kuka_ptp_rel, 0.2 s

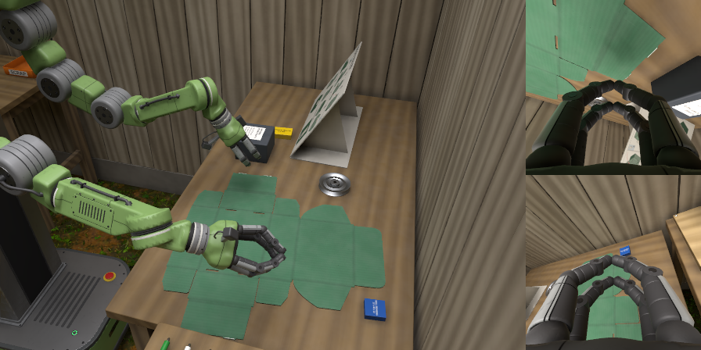R joints 12 39 47 1 63 -40 69, 871 -250 964, 88 27 -38, 9 -90 -43, 0, tips 18 -8 146, 18 5 146, -18 6 146, -18 -6 147. L joints -7 22 36 58 20 -105 -22, 717 178 885, 49 17 -86, -49 87 -11, 0, tips 18 7 145, 18 -6 146, -18 -6 146, -18 7 146. Torso joints 636. Base. Camera 973 -842 1640, -17 77 -61, 98 21 0

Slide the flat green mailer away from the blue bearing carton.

R: PTP_REL {A1 -0.49, A2 -2.49, A3 0.90, A4 3.40, A5 -9.38, A6 -4.43, A7 5.48}
L: PTP_REL {A1 0.14, A2 1.75, A3 0.04, A4 -2.84, A5 0.17, A6 2.79, A7 -7.12}
SET_torso({t1 -2.5})
